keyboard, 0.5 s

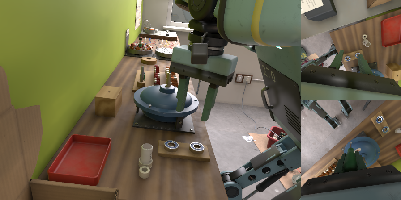R 188 158 713, 1 100 0, -51 0 -86, 27. L 107 204 416, -1 100 1, -84 -1 55, 45. Base. Camera 387, 4 42 91, 100 -9 0

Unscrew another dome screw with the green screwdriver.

R> a2 r8 s2 e58 x27
